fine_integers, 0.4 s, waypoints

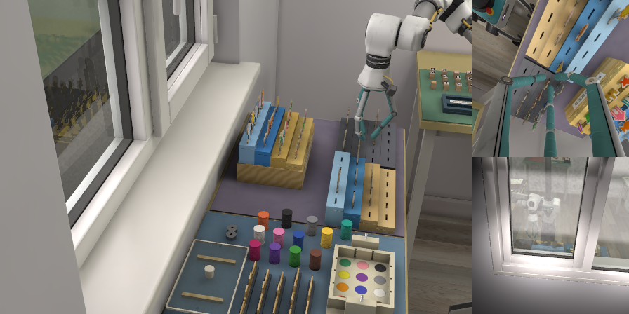R 561 -54 101, 2 0 -100, 100 9 2, 22, tips 0 -18 200, 15 8 199, -15 8 199. Base. Camera 453 1395 937, 26 -80 -54, -95 -31 0
56101,-5422,10074,21048,23139,237,2177,0,-1756,19961,1513,840,19902,-1478,837,19910,0,0,0

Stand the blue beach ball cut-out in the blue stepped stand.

55424,-16171,8074,20986,23075,194,2139,0,-1750,19964,1533,863,19895,-1501,861,19903,6,17,-1
